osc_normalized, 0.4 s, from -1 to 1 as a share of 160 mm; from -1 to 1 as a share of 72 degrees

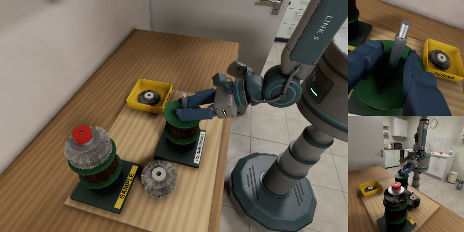R 618 210 1042, 87 -14 -47, -15 -99 2, 33. Camera 604 626 1443, 7 -67 -74, -99 -11 1

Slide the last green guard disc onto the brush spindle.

[0.000, 0.000, 0.000, 0.000, -0.004, 0.000, 0.04]
